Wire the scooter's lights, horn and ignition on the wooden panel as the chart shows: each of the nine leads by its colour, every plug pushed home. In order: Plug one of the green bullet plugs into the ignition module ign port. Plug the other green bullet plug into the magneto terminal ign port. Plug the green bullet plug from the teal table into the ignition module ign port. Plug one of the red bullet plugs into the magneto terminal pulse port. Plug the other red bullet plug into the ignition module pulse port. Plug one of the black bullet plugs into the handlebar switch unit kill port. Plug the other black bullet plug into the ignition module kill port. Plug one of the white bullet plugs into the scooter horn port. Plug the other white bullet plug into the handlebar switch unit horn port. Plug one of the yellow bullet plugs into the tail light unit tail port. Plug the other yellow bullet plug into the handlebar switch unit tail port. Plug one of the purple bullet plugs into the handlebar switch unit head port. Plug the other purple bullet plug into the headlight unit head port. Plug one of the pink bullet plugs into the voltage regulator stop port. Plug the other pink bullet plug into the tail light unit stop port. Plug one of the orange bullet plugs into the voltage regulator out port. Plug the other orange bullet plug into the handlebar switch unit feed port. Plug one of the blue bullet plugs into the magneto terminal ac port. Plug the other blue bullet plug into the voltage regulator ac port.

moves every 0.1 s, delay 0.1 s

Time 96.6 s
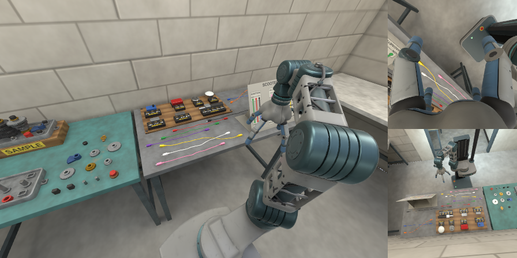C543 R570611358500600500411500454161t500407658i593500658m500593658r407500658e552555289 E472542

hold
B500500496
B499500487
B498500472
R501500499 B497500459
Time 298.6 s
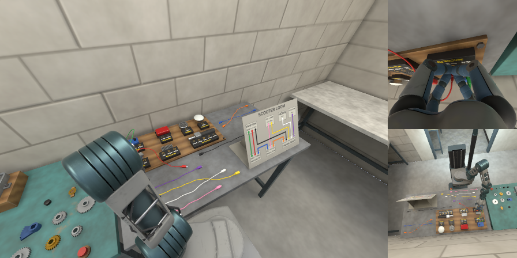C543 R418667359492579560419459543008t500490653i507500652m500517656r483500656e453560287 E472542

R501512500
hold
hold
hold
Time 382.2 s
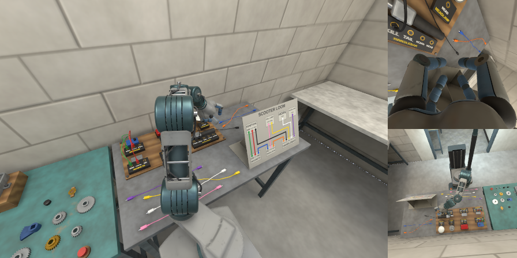C543 R527631416552576538581441507044t500468658i532500658m500531658r468500658e483561327 E472542

R521502514512521506500
R521502515512520506500
R522503515512520506500
R521504515512520505500
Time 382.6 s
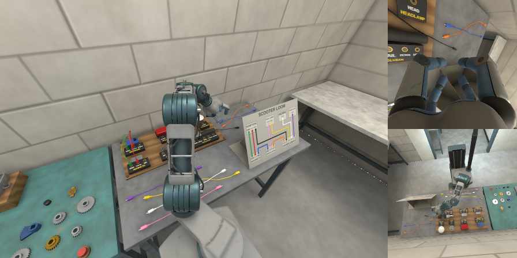C543 R536632422557575534582451472044t500468658i532500658m500531658r469500658e486565337 E472542

R521505514512520505500
R520506513513520505500
R521507513513520505500
R520508514513520505500
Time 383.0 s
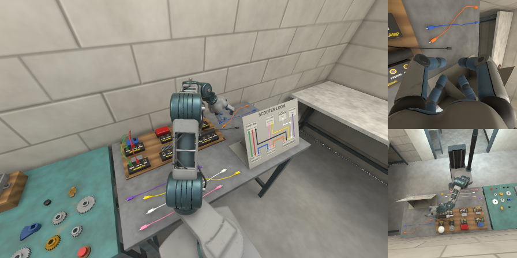C543 R545634428560574530572465441044t500468658i532500658m500531658r468500658e490570346 E472542

R519509514513520505500e507519522
R519509513513520505500
R517510512513520505500
R517511512513520504500
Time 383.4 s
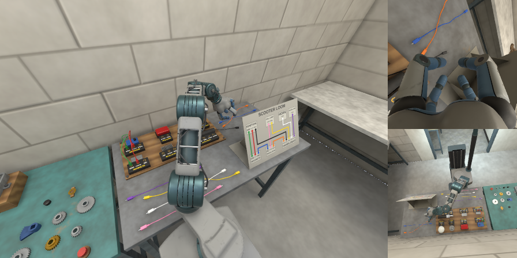C543 R554638433563574525552484416044t500468658i532500658m500531658r469500658e494578355 E472542

R517513511513520504500
R515513510514520504500
R514514510514519504500
R514515510514519504500
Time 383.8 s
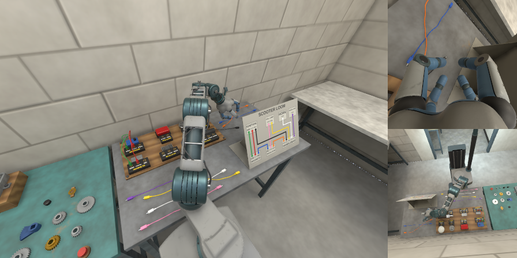C543 R560643437565573520525504403044t500468658i532500658m500531658r469500658e498586363 E472542

R513516509513520504500
R512517508513520504500
R510518508514520504500
R509519507514519503500
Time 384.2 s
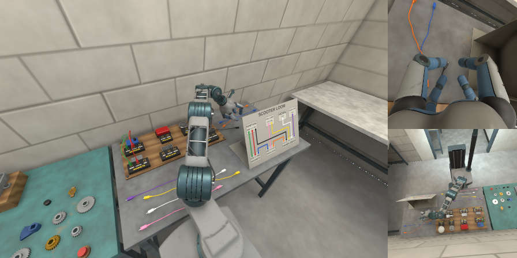C543 R566650441566574515496524403044t500468658i532500658m500531658r468500658e502595370 E472542

R507520506514519503500
R506520504514519503500
R505520504513518503500
R504522503509513502500
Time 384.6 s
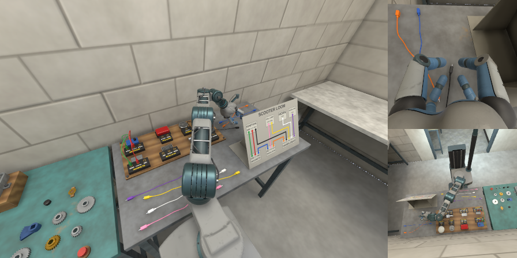C543 R569659443566574512468542415044t500468658i532500658m500531658r468500658e505605375 E472542

R502522502505508501500
R501514500
hold
hold
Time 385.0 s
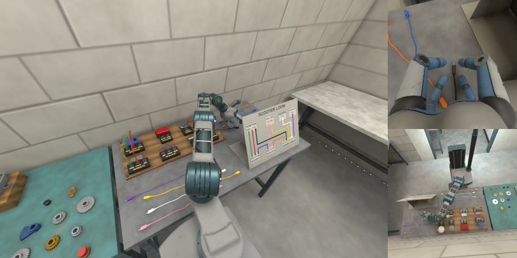C543 R570666443566574510458547422044t500468658i532500658m500531658r468500658e506609377 E472542

hold
R503506500t500506500i494500500m500495500r506500500
R507511499
R509514498500501500500m500495500
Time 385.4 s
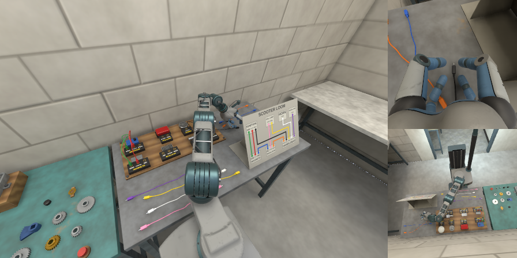C543 R571667443566574510459547422040t500471658i529500658m500530658r471500658e506610377 E472542

R508514498t500504498i494500498m500494498r506500498
R506512499t500501500i499500500m500498500r501500500
R502509499
R500506500
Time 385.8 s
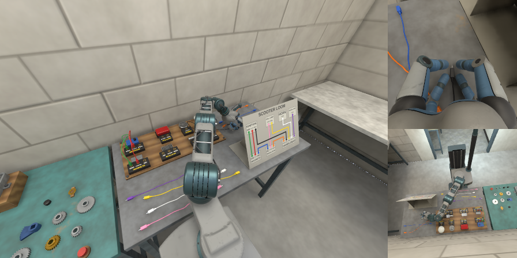C543 R574673443566574509458547423031t500475657i524500657m500525657r476500657e507613377 E472542

Rr499500500
R500502500m500501500
R500502500t500506500i495500500m500496500r504500500
hold
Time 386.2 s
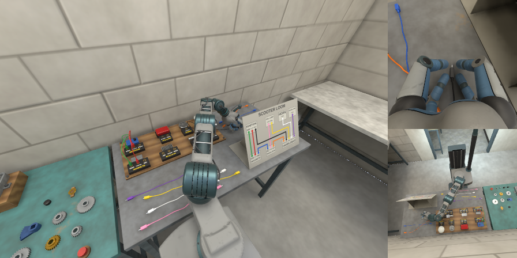C543 R573673443566574509458547423029t500476658i525500658m500523657r477500657e507613377 E472542

Rt500506500i494500500
Rt500506500i494500500m500496501r504500501
Rt500501499i499500499m500500501r501500500
Rt500502498i496500498m500496498r504500498
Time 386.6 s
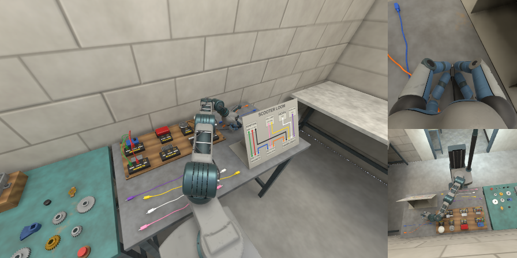C543 R573674443566574509458547423018t500483658i518500658m500520658r480500658e507613377 E472542

hold
Rm500497498
Rt500501500i499500499
hold
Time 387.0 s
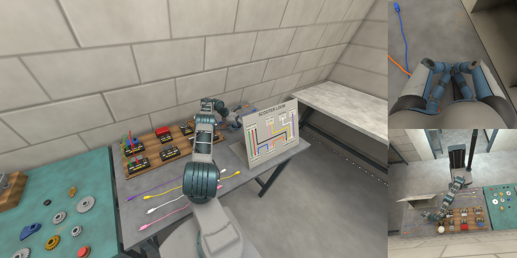C543 R573674443566574509458547423017t500484656i516500656m500520657r481500657e507613377 E472542

hold
hold
R500501500
hold
hold
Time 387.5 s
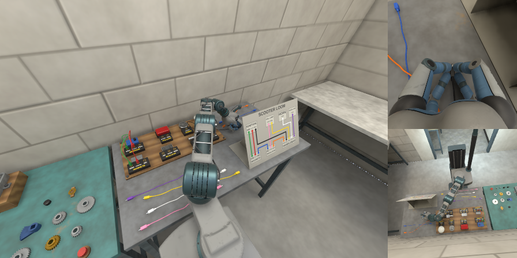C543 R573674443566574509458547423016t500484656i516500655m500519657r481500657e507613377 E472542

R500502500
hold
R500503500
hold
R500501500
R500497500
R499489500
R497481500
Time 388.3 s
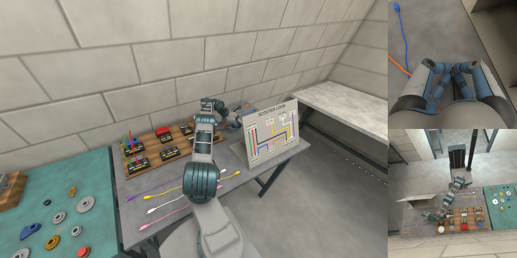C543 R573672443566574509458547423016t500484656i516500655m500520657r481500657e507612376 E472542

R495477499
R495478499
R497486499
R499495499
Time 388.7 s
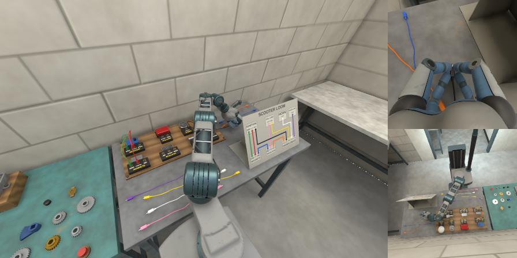C543 R572664443566574510458547423016t500484656i516500655m500520657r481500657e506608376 E472542

R500500500
hold
hold
hold
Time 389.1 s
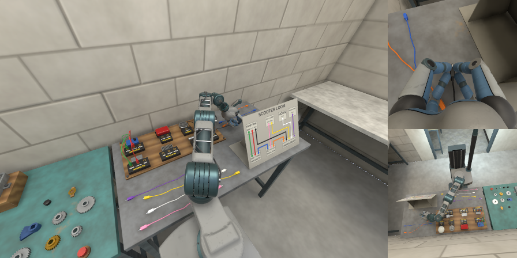C543 R571664443566574509458547423016t500484656i516500655m500520657r481500657e506608376 E472542

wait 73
R503482498501498500500
R506464496501496500500
R505455495497489499500
R502458497492483497500
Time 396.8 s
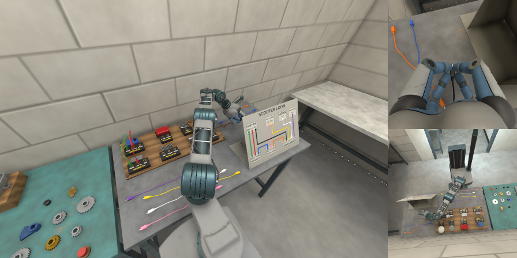C543 R573652442566574514465547419016t500484656i516500655m500520657r481500657e506600373 E472542

R498461499489479496500
R495464499489478496500
R492467499489478497500
R490468500490478496500
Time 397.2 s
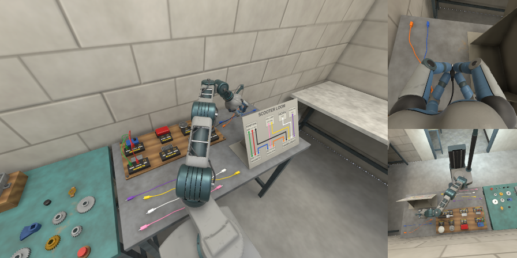C543 R571637441564573523495534406016t500484656i516500655m500520657r481500657e504589366 E472542

R487470502490477495500
R484472503491477495500
R482473503492477495500
R480474504492477495500
